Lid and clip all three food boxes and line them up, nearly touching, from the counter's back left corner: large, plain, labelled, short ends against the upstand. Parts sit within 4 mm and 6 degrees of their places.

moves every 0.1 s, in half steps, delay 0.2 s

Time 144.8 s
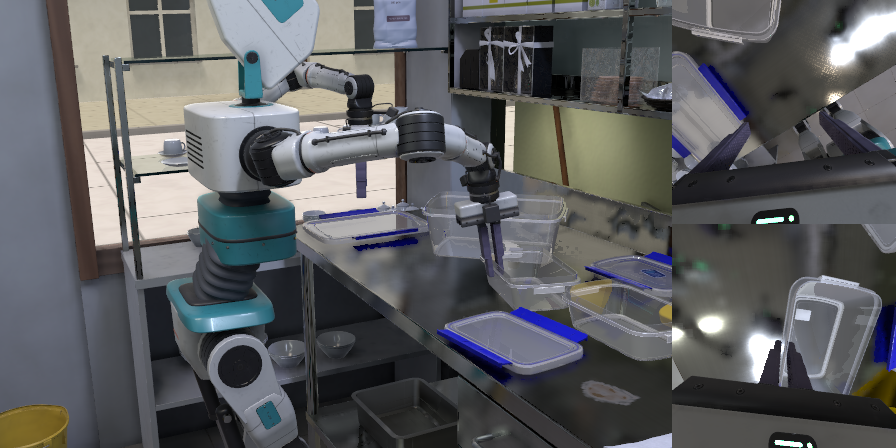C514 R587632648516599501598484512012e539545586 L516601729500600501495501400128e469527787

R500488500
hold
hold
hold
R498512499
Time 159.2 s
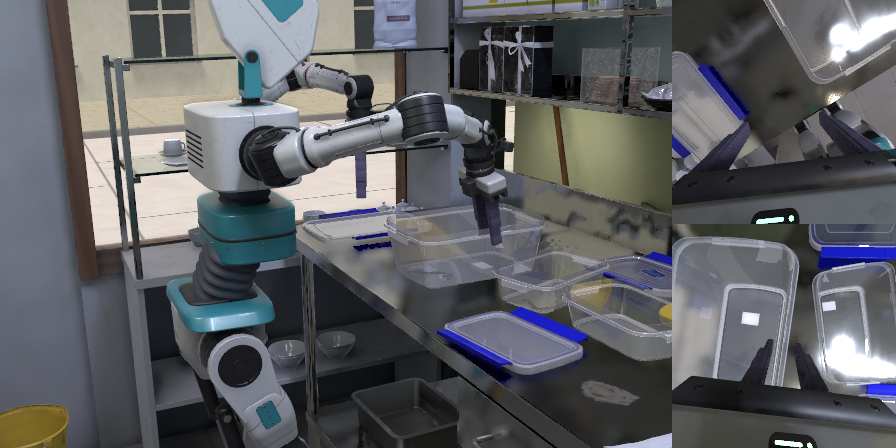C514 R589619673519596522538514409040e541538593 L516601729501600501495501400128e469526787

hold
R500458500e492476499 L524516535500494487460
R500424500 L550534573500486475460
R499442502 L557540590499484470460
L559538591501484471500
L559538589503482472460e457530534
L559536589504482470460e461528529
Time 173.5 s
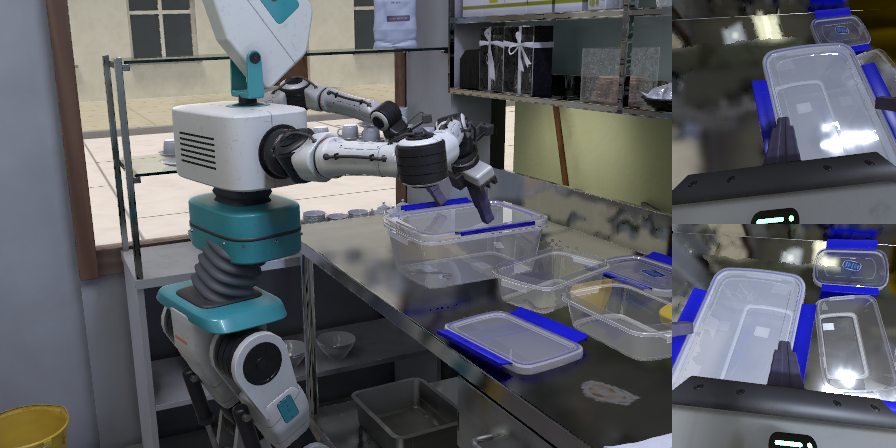C514 R588609674537585538547518414000e539555577 L568609722553585500528482406000e473540768

hold
hold
R505490485 L494492511
R512474470 L490474524501500503500
R520474458496502499500 L484472541503498503500
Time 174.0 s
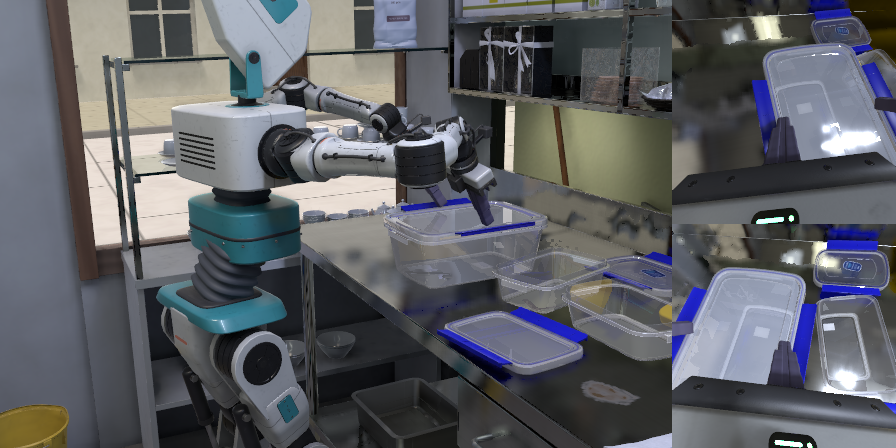C514 R588609674538584538548518414000e539555577 L568609722554584500528482406000e473540768

R520492452494504498500 L478492548505496504500
R515518467 L485518533
R506536489498500499500 L496538513
R500544500 L500544500e507514498
R497540503 L501540496
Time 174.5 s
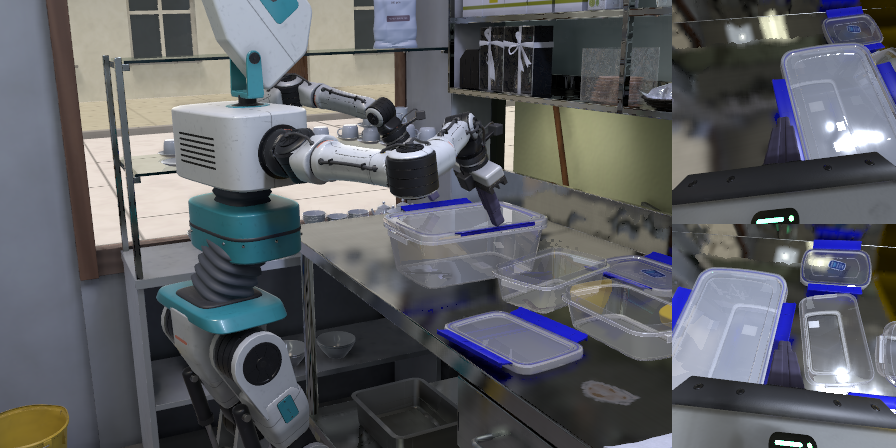C514 R592608665538585536546516413000e535559573 L564608731552585503530485406000e469538773

R496528507 L503528491
R496514513 L506516487
R494508517 L508508484
R491508520 L509506478
R494504517
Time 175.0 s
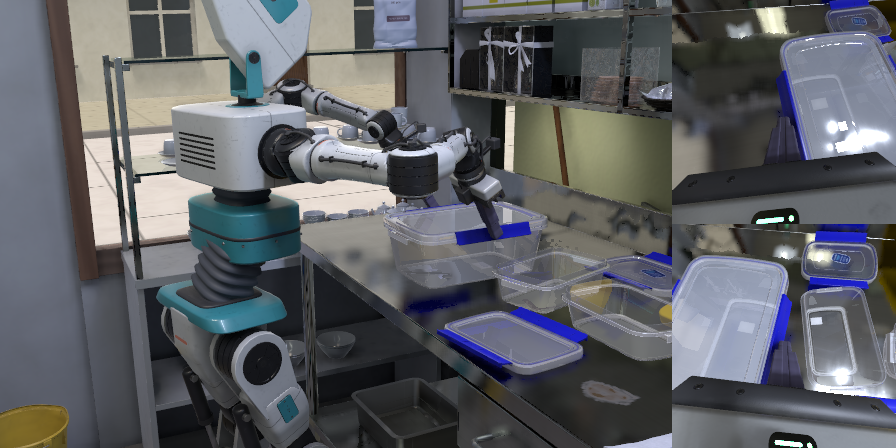C514 R591615666539585535546515412000e535559573 L565615730552585504531486406000e471541772

R495502509 L503502491
hold
hold
R497500503 L501500496
R498500499 L497498501
R498498499 L495496509
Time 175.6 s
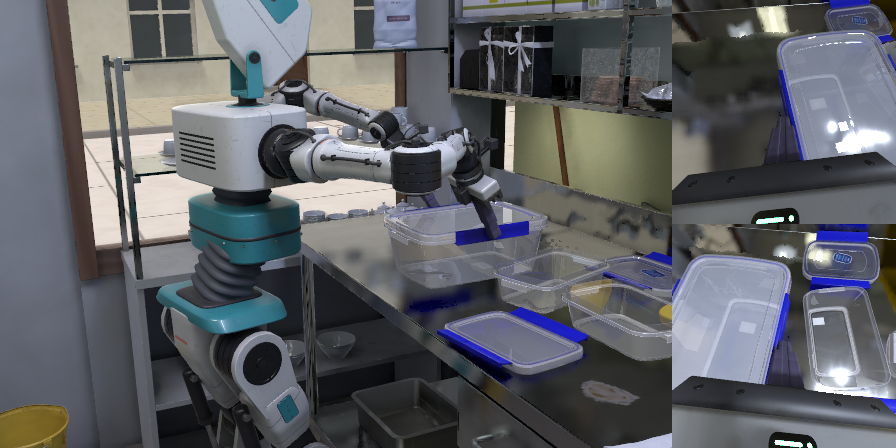C514 R591616668540585534546514412000e536558575 L565616729552586504531486406000e472542770

R500498500 L492486516
L496448513
R499498504 L492416504e482456503
R490498524 L458438486e473454510
R479500550 L422478474e463462522
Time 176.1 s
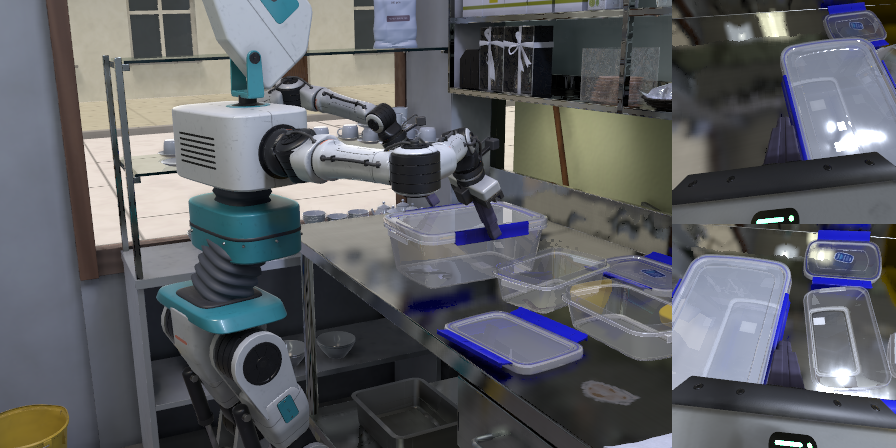C514 R591616667539585535546515413000e536558574 L564608731552585503530485406000e470540773

R473500563e537466542 L406500473e460468527
R471500562 L402502472500500500500
R474498561 L401502469
R474500561 L402502470
R474500561 L402502470e474476508
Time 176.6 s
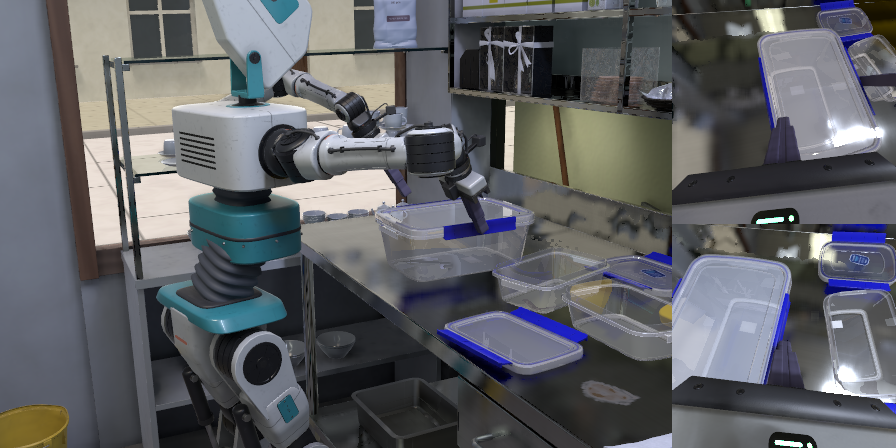C514 R585615681539585535546515412000e543552583 L542602724553585503530485406000e461529778

R473500563 L403502468e476474503
R473500563e527470564 L403502468e481476500
R474500561 L408502472e486480498
R476500561 L442502483
R474500561
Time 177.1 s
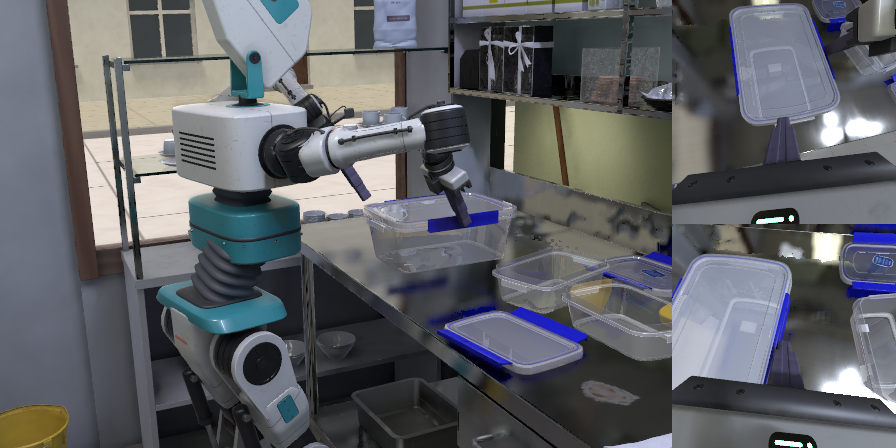C514 R578615698539585535546515412000e552544599 L516602716553585503530485406000e453523780

R474500561
R476500561 L500502500
R474500561e507484570
R474500561e503486573
R474498561e501488568 L500500500
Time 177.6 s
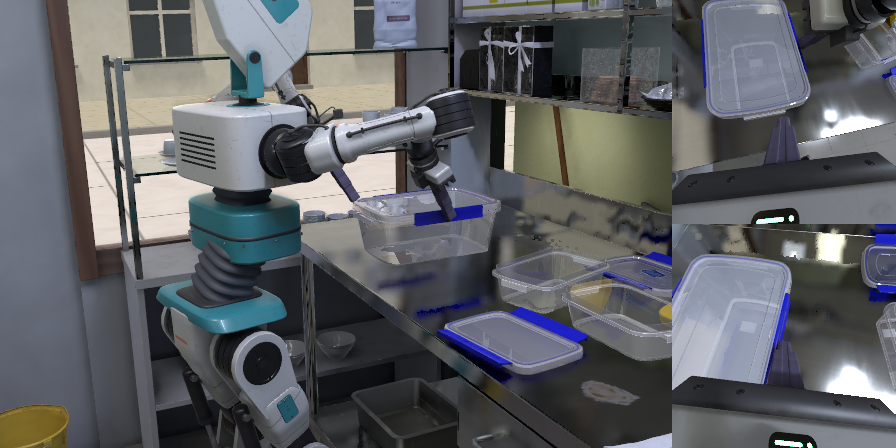C514 R571616715539585535546515412000e557540617 L511603715552585503530485406000e452522780

R474498561
R474498561
R474500561
R475500563
R476500561e487496565
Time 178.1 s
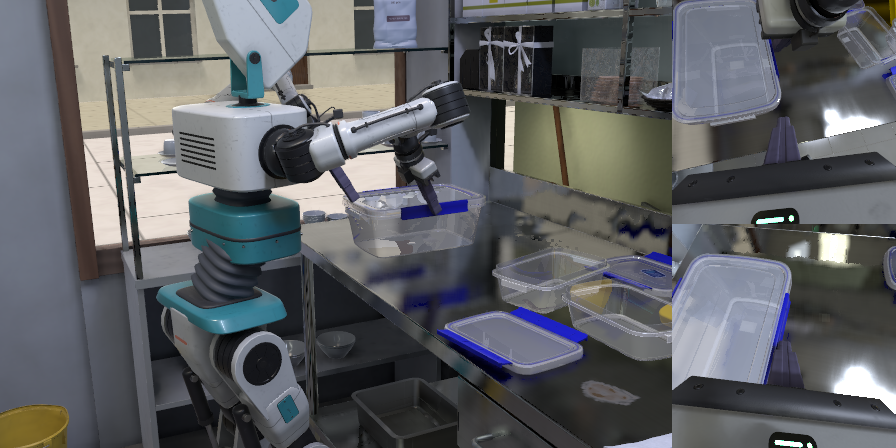C514 R564615731539586535546515412000e557537636 L511603715552585503530485406000e452522780

R474500561
R474498561
R474498561
R474500561
R473500563e474502559
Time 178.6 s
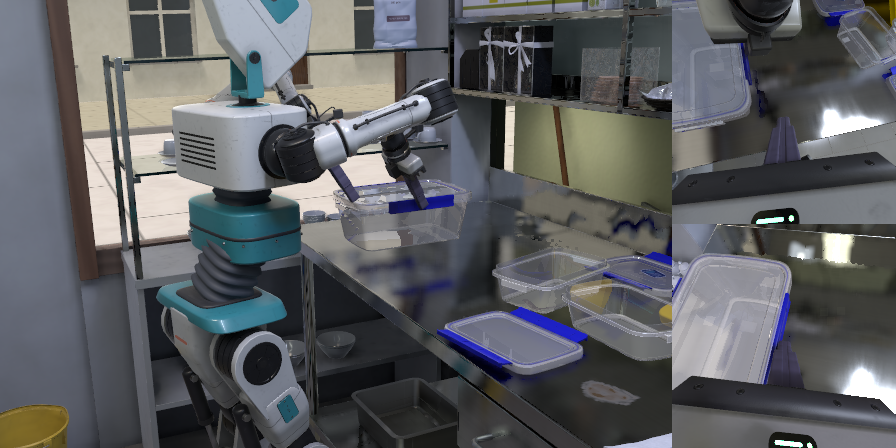C514 R557615748539586535546515412000e554537654 L511603715552585503530485406000e452522780

R473500563
R476500561
R474500561
R474498561
R474498561
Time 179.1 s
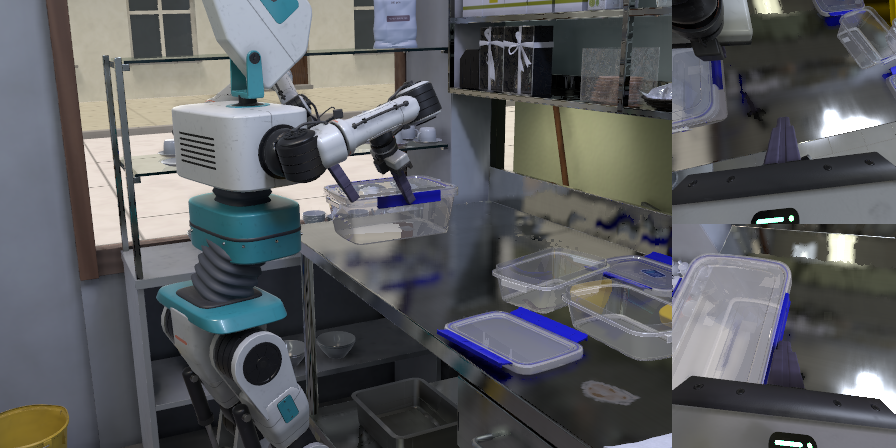C514 R550616765539586535546515412000e547539670 L511603715552585503530485406000e452522780

R474498561e460510552
R475500557e458510550
R484500537
hold
hold
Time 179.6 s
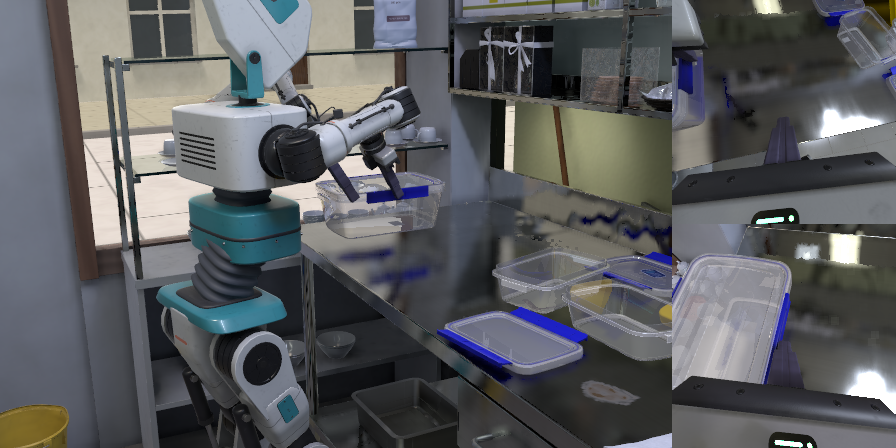C514 R544615780539586535546515412000e537542685 L511603715552585503530485406000e452522780

hold
R505496491500502500500
R508490484
R507476485
R507468485500500500525 L499500504499500502500
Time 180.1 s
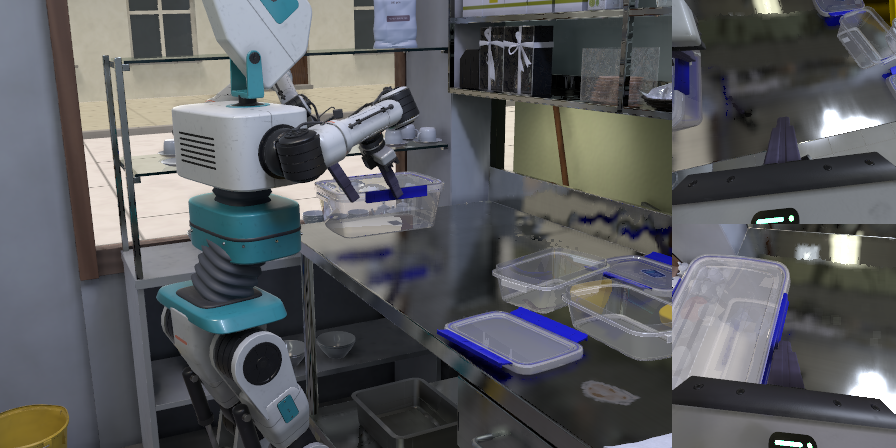C514 R544615780539585535545515412000e536543686 L511603715552585503530485406000e452522780

R525478456496498499500 L490498524500502513500
R545496422495496496540e547478433 L481498546499506523500
R555506404493496496540e552480420 L477498556499508529500
R553506404492496498540e546484418 L476498560499508529500
R553506402492496498523e540486416 L476498560501506530500
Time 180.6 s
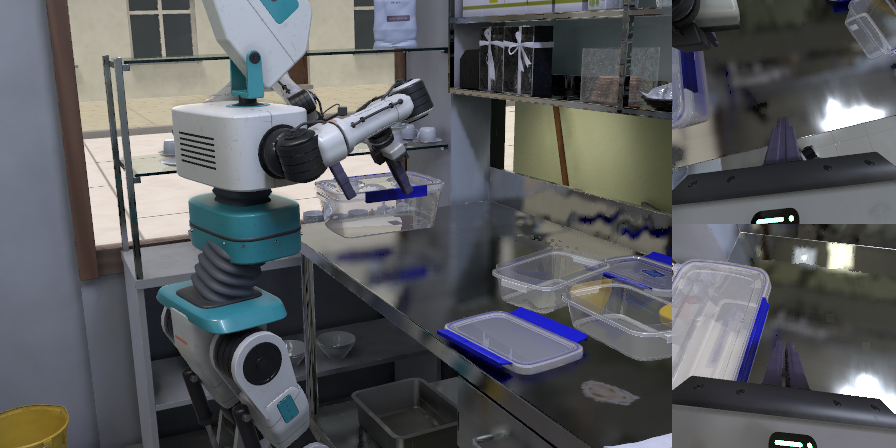C514 R551610767540585534548512413017e543538676 L509602721542591501529488405000e448523784

R553506402491496497500 L476498560501506530500
R555506402491496497500 L476496560501506530500
R555504404492496498500 L476496561503508530500
R553504404493498496500e518498413 L476496561503508530500
R553506404491498495500e512496413 L477496556502506526500
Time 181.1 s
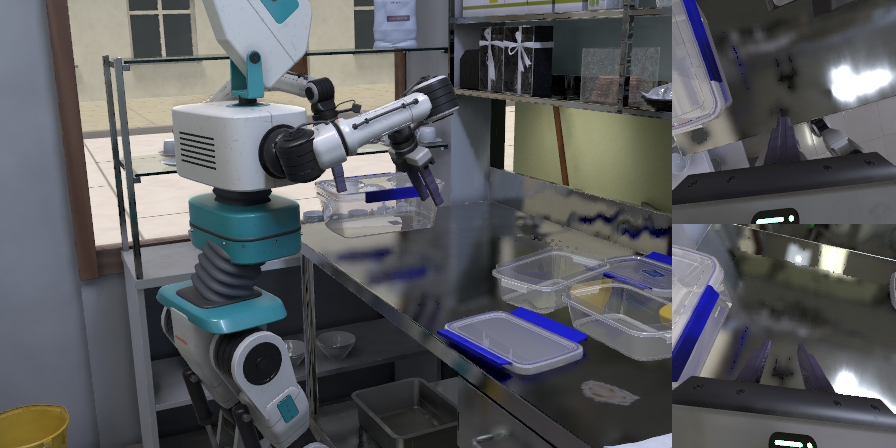C514 R565612740541586530552505414050e554535652 L502601738516599499525495403000e439528792

R555506404491496497500e507500410 L484496535501504515500
R555506404492496498500
R553504404493496496500
R553504404491498495500 L503500499502500501500
R555504404491498495500e487516412
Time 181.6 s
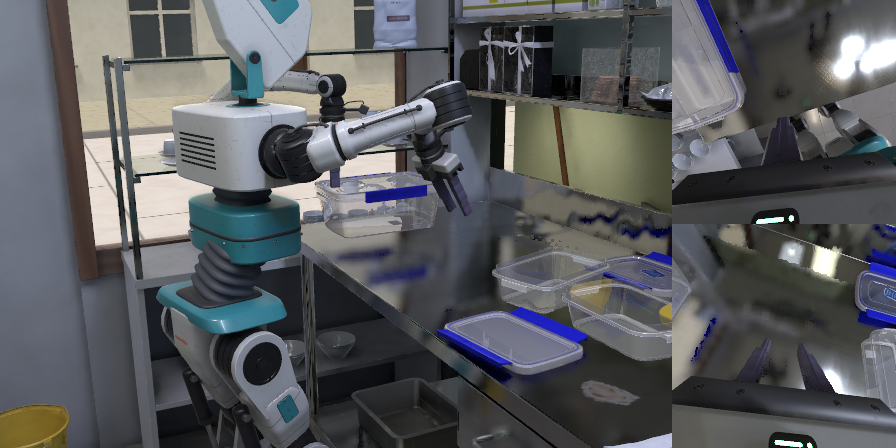C514 R580613714543586526555498416050e557536626 L498601747500600499521499402000e438530793

R555506404493496496500e480516413
R553506404493496496500
R553504404493496496500
R553504404493498496500
R555504404493498496500
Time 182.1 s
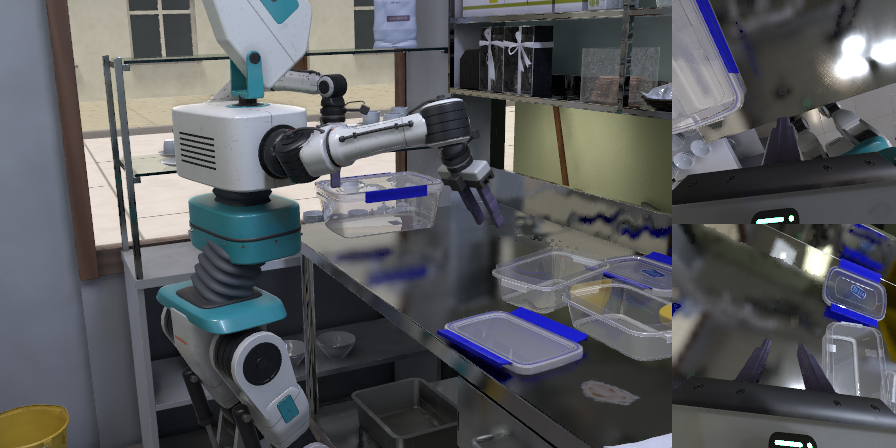C514 R594614688546586523558491419050e553542602 L499601747500600500521500402000e439530793

R555504404493496496500
R550504411493496496500
R531502445
hold
L499500502
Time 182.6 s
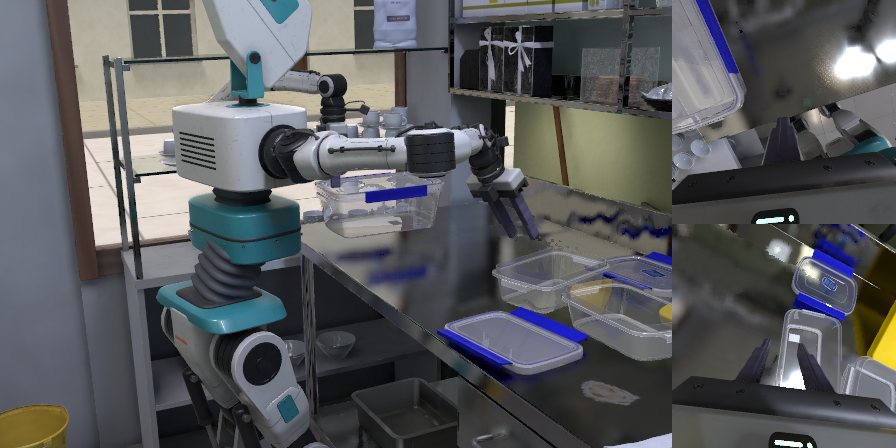C514 R608615663548586520560484422050e543552583 L499601747500600500521500402000e439530793

R499500502
R496506499498502499494
R484528492
R473550487499500497487
R484556491
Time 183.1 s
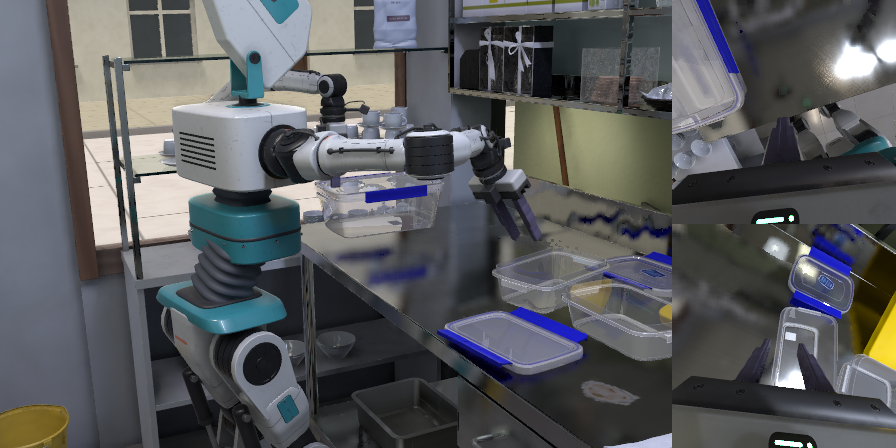C514 R607616662549585518560483422050e543553582 L499601747500600500521500402000e439530793

R504550501500500500493
R518546508
R522542509
R515526505
hold
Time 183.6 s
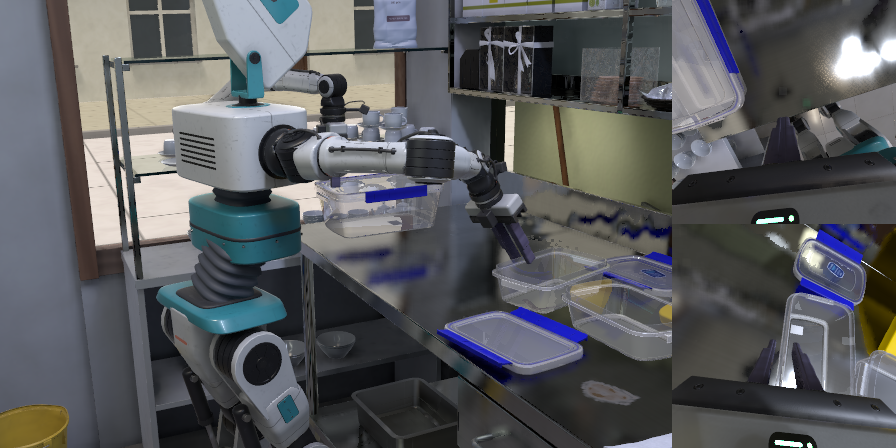C514 R607630661549585518560482422030e543555582 L499601747500600500521500402000e439530793

hold
R500500500500500500470
R500500500
hold
hold
hold
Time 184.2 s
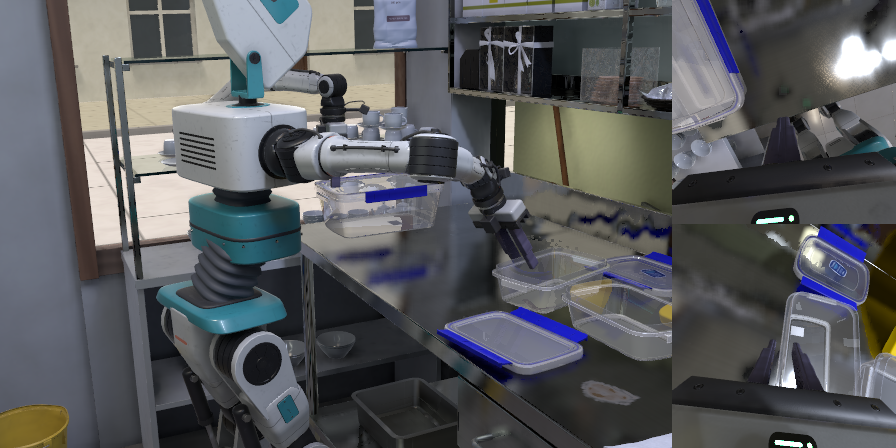C514 R608632662549585518560482422030e545555584 L499601747500600500521500402000e439530793

hold
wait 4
R500498500
R500488500
R500478500
R500474500
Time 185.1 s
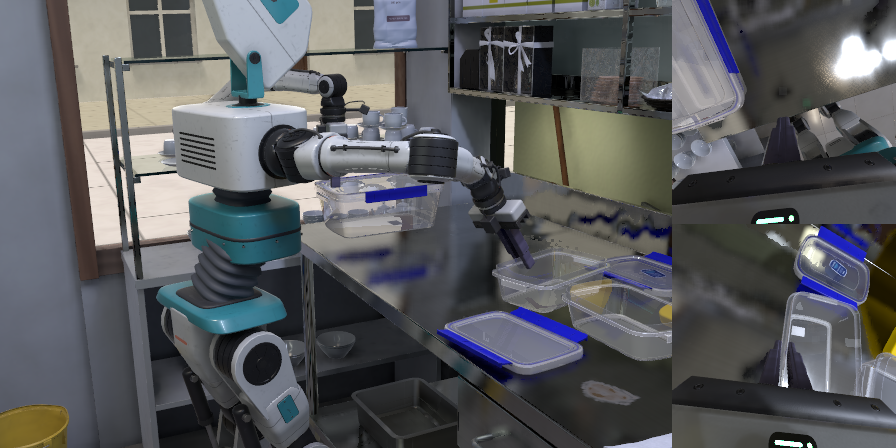C514 R608632662549585518560483422012e545555584 L499601747500600500521500402000e439530793

R500474500
R500484500
hold
hold
R489500541501504498500
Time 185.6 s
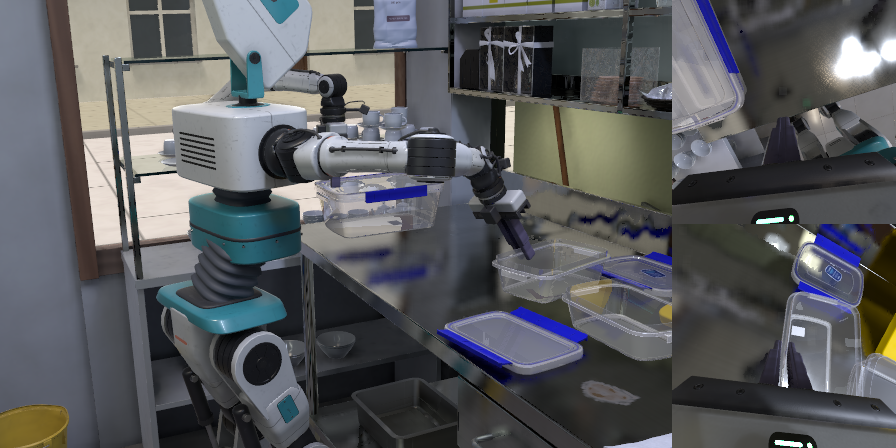C514 R608627662549585518560483422012e544555583 L499601747500600500521500402000e439530793

R476500580501506498500
R468502599498508499500
R468502597500508500500
R469502595500506500500
R471502596500506500500
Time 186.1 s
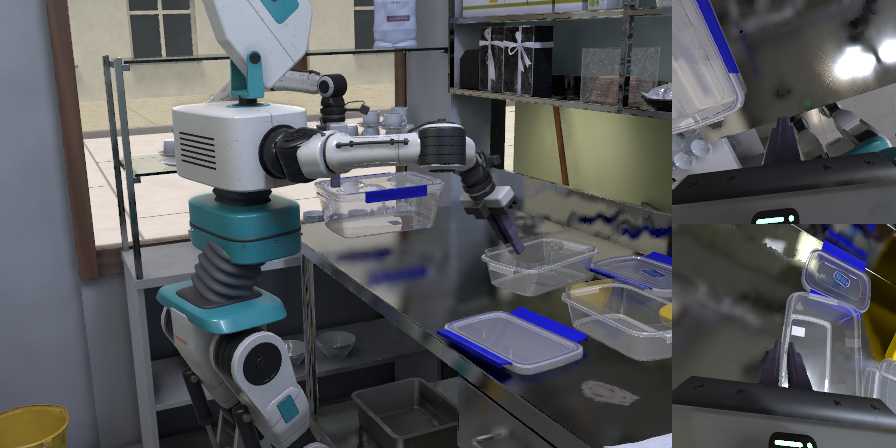C514 R604627676550585516556482419012e551551595 L499601747500600500521500402000e439530793

R471502596500508500500
R471502596501508498500
R471502596501506498500e510492604
R469502593500506500500e502492602
R469500593500508500500e495500604
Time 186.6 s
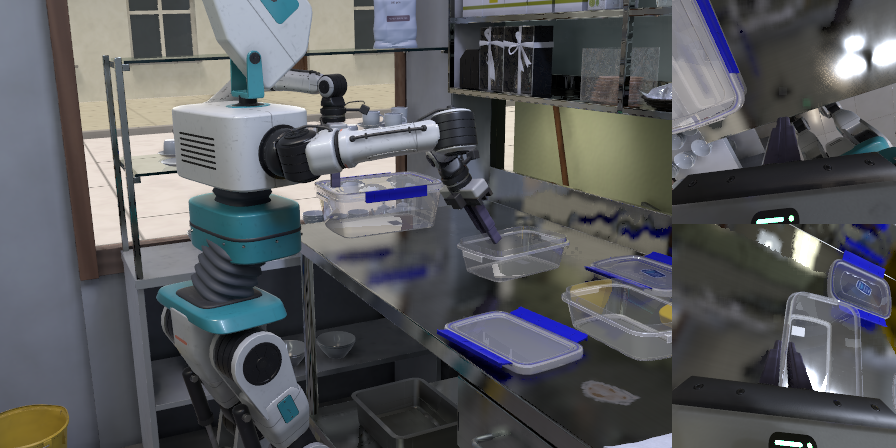C514 R596628702551585512549482415012e559548622 L499601747500600500521500402000e439530793

R471502596501508498500e489508604
R471502596501506498500e481508601
R471502594503506499500e474510597
R469502593502508501500e467512592
R473504588500506500500
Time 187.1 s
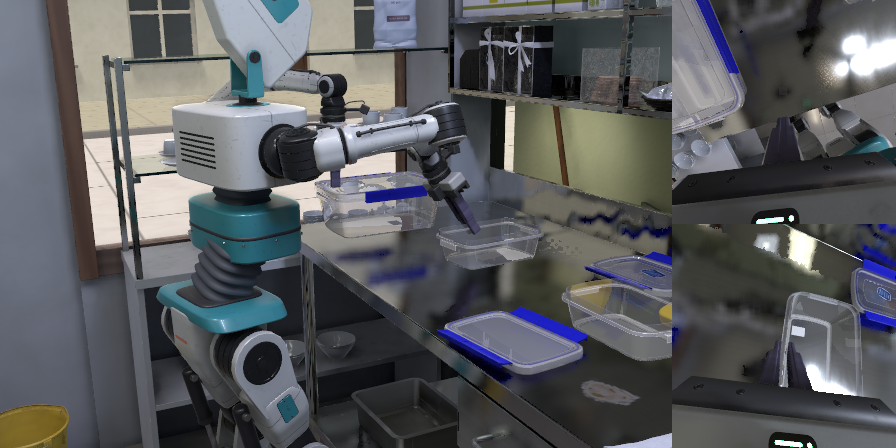C514 R588629728552585508543482412012e558549651 L499601747500600500521500402000e439529793

R480514567501504498500
R486524542501502498528
R494516519
hold
R500504500
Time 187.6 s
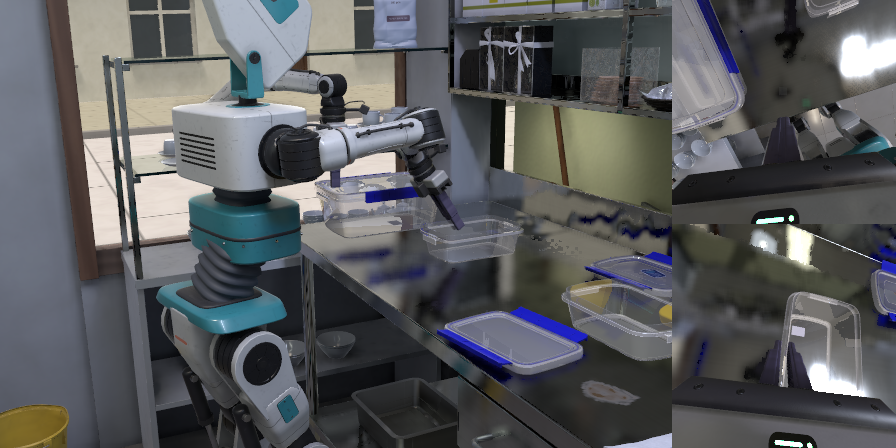C514 R582632748552585505538482409012e549554672 L499601747500600500521500402000e439530793

hold
hold
hold
hold
R502460501 L542508524502498486500
R502424494500500500526 L587518548503496472500e498514508
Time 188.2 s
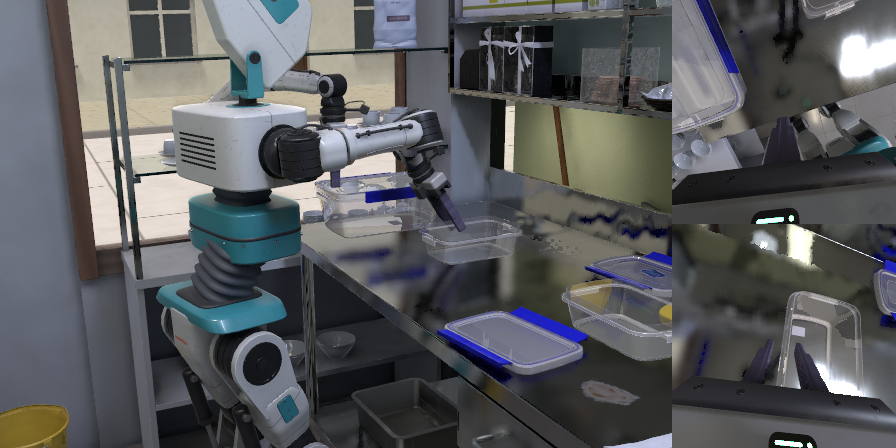C514 R582633748552585505538482409040e549555673 L498601747500600500521500402000e439530793

R501430458502488501500 L603520557503494465500e497520509
R503458421501476503540e545456389 L603518557504494463500e496524511
R506476399501470503540e544468365 L605518553504496463500e501528511
R503488396501468503524e534482358 L604518555504496463500e503530509
R501498395501468503500e522496356 L603518559504496461500e506532508
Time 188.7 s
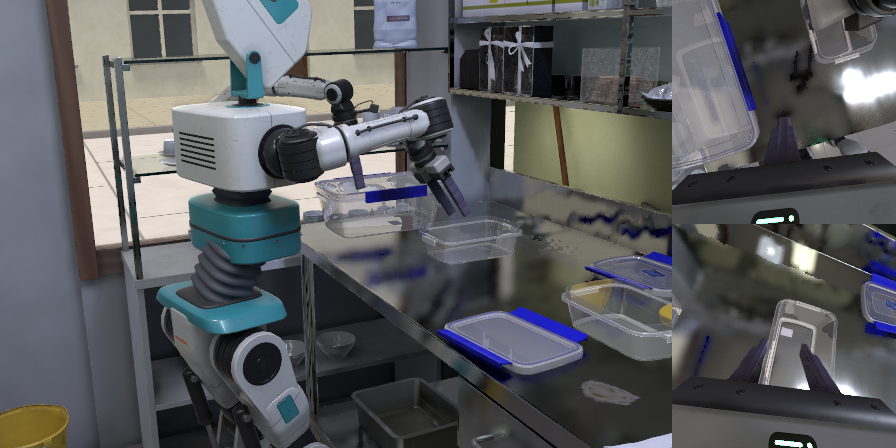C514 R582620740551585511546483413071e554546659 L519604758523597502524496403000e439534795

R501502395501468503500e508504353 L603516557504496461500e508534507
R501502393501468504500 L601514557504494461500e513536504
R500504392501468504500 L601516557506494464500e518542502
R499504394501468504500 L601516557506496464500e521544499
R498506396501470504500 L594516552506496464500e525544495
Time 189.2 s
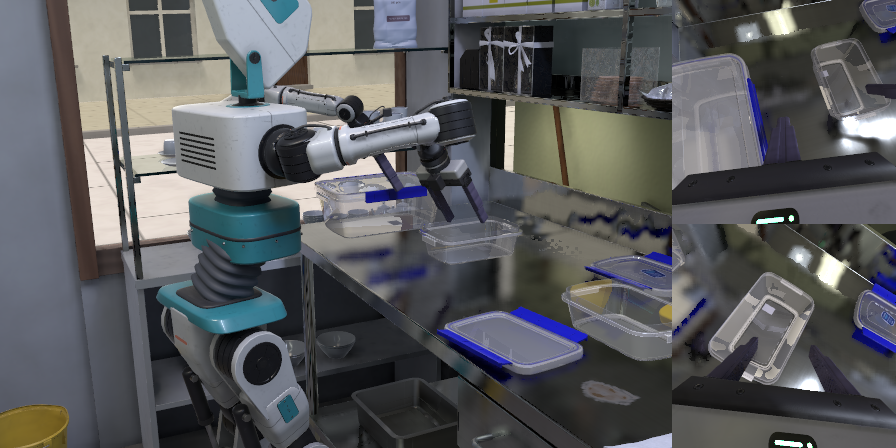C514 R583618711544585528571486430095e558544619 L547609773553584507526491404000e441543796

R501508395501470504500 L559510532504498476500
R501510395501468503500 L520502509
R499512394499468502500
R499512394499468502500
R501512395499468504500
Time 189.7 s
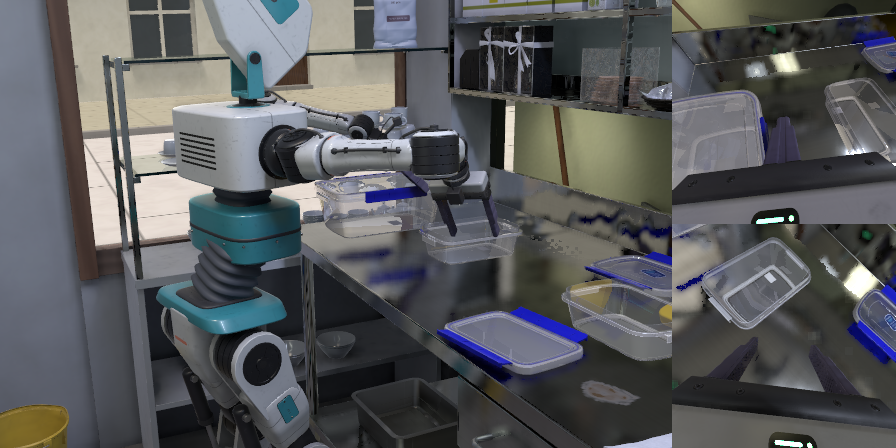C514 R582619683531586541588490454095e543555583 L565612784571570511526488404000e446551795

R500512392499468504500
R500512392499468504500
R500512392499468504500e443532469
R500512392499468504500
R500512392499466502500
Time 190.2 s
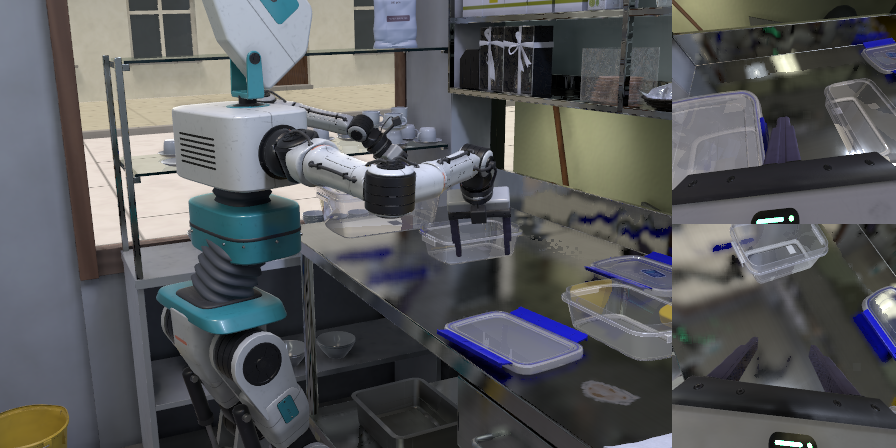C514 R582622654515586548598493482095e522566565 L565612784571570511526488404000e446551796

R498514392497466501500
R500512392497468503500
R500512391497468503500
R500512391497468503500e509502505
R500512391497468503500
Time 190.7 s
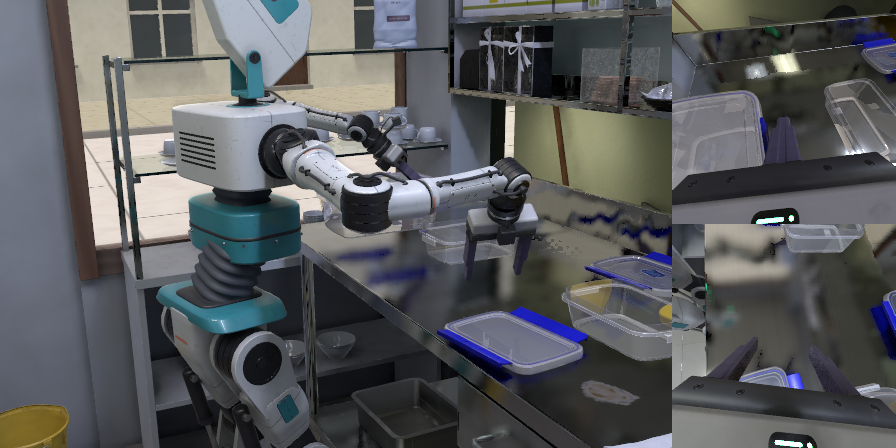C514 R581625624497586551599496513095e514570561 L565612784571570511526488404000e446551796

R501512389495468503500
R499514388495468503500
R500512397495468503500
R500506435495480503500
R501502477
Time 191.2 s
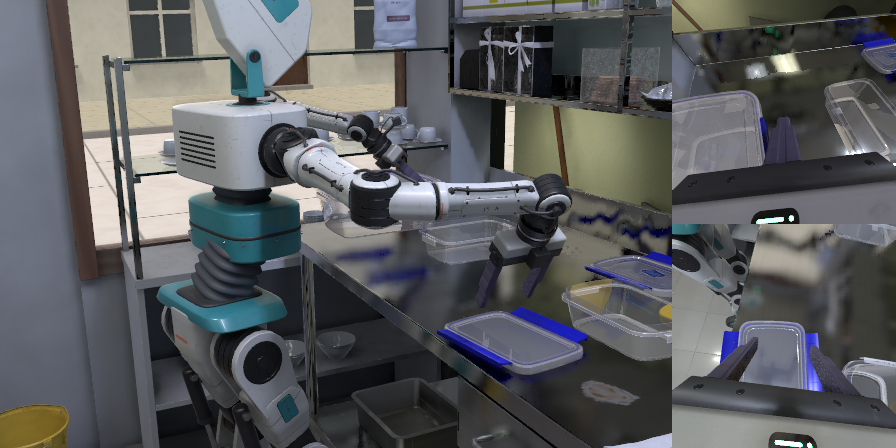C514 R580628595481586547591498541095e518568563 L565612784571570511526488404000e446551796

hold
hold
hold
hold
R503532499498498499500
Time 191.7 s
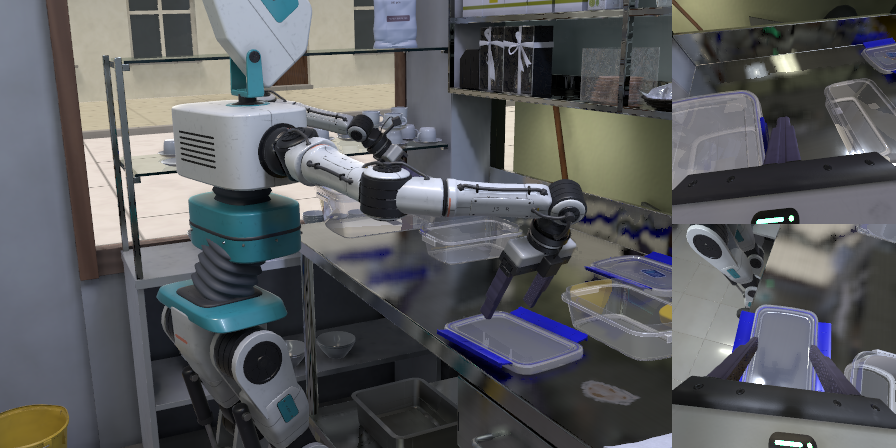C514 R580629586476587544587500549095e522566565 L565612784571570511526488404000e446551796

R505562497
R505560497500498500500
R503540499500500500533
R500522500
R500510500501500498500
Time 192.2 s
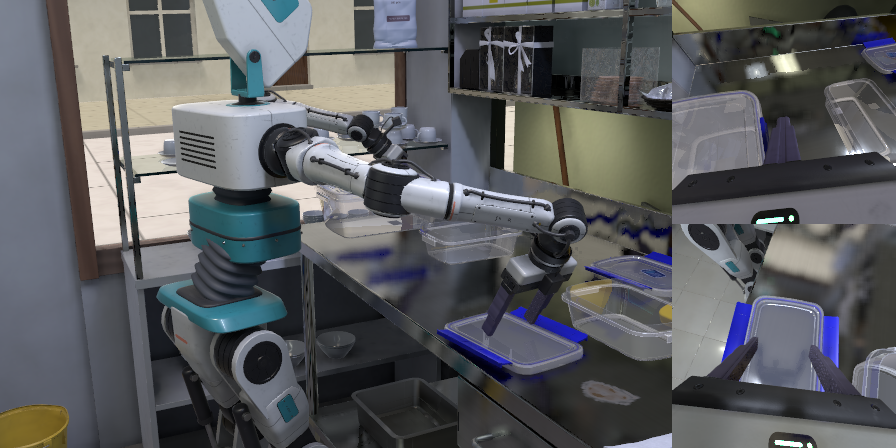C514 R581639586475587543586500550095e525565566 L565612784571570511526488404000e446551796

hold
hold
hold
L502502501
hold
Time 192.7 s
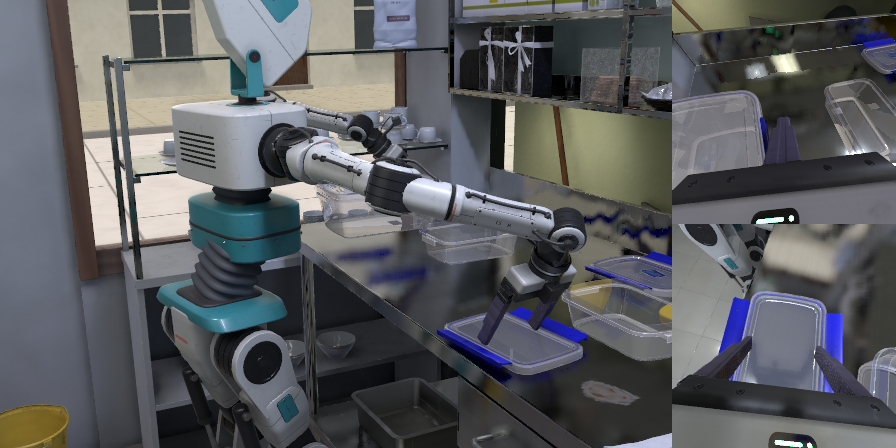C514 R582641586476587544586499550128e526565567 L565612784571570511526488404000e446551796

R498506499
R498494499
R496480499
R498468499
R500466500
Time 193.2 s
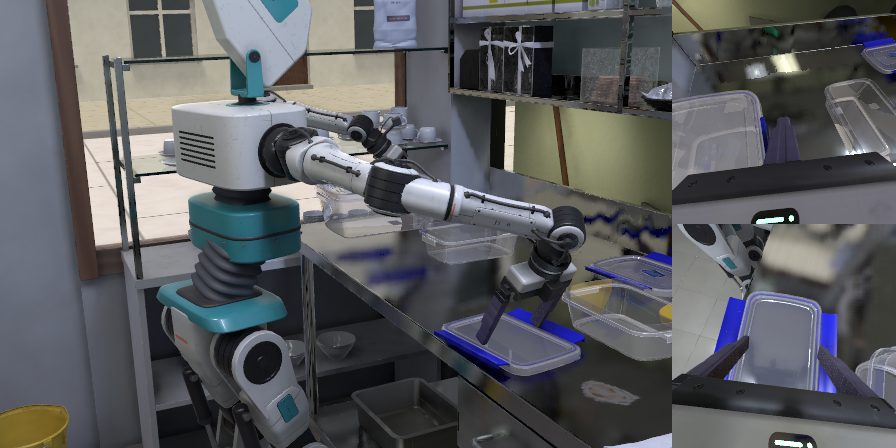C514 R581640586476587543587499550128e525565566 L565612784571570511526488404000e446551796

R500480500
R500494500
hold
hold
R500480500500500500467 L504500499
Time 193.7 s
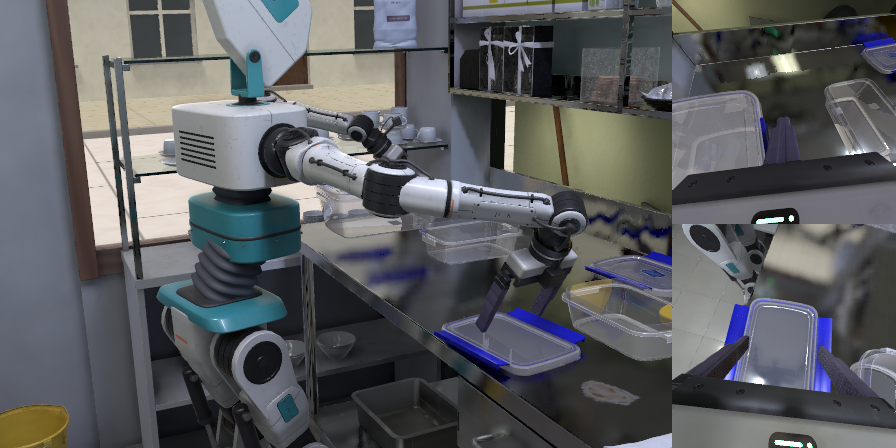C514 R581634586476587543587500550128e524565565 L565612784571570511526488404000e446551796

R500464500 L507500498
R500474500
hold
R500500500
hold
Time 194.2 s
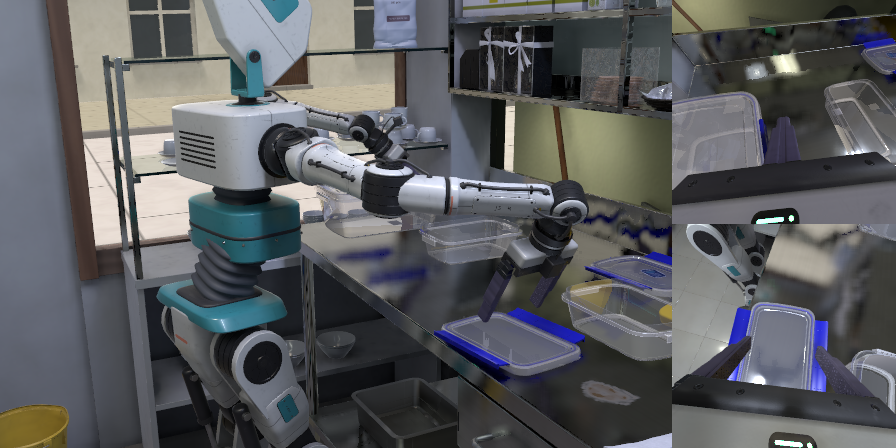C514 R581630586476587543587500550109e523565565 L566612783571570511526488404000e447551795

hold
hold
R494530498
R489558496499500502500
R489558496
R496540499500500500533
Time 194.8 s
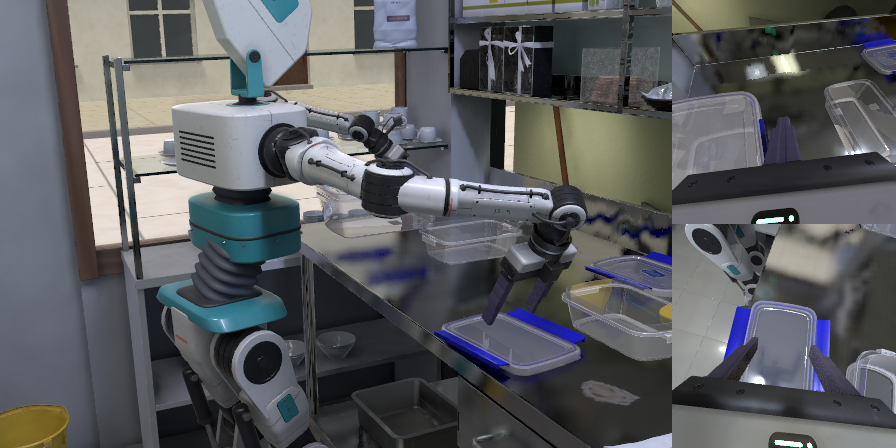C514 R580634586475587543586500550095e523565565 L566612783571570511526488404000e447551795

R498522499
hold
R501502498
hold
L503502499500498500500
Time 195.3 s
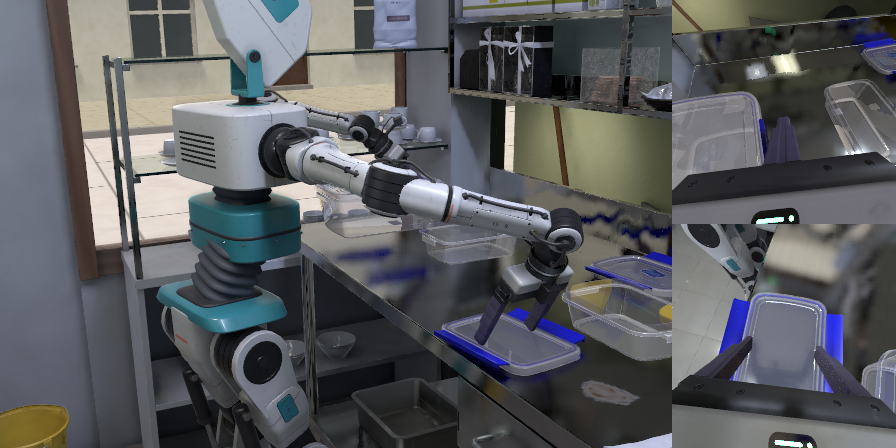C514 R579641586474587543586500550123e524565565 L566612783571570511526488404000e447551795

hold
R500508500500500500500
R500506500
R498494499
R498480499
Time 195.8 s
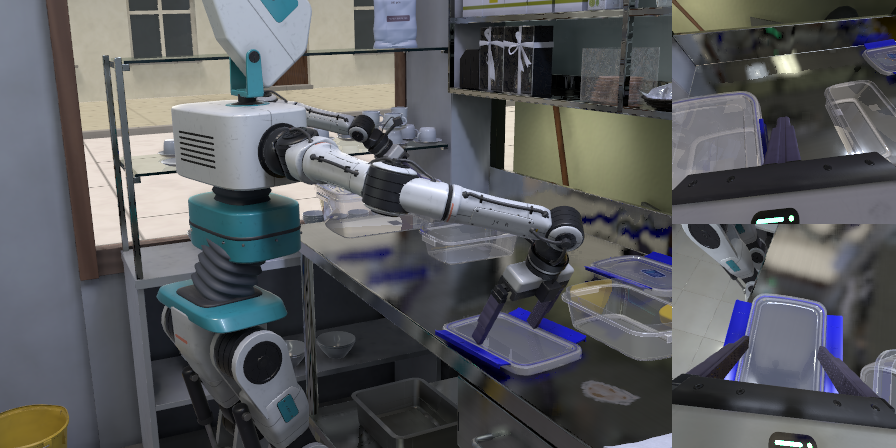C514 R579641586474587543586500550128e524565566 L566612783571570511527488404000e447551795

R500468500
R500468500
R500482500
R500494500
hold
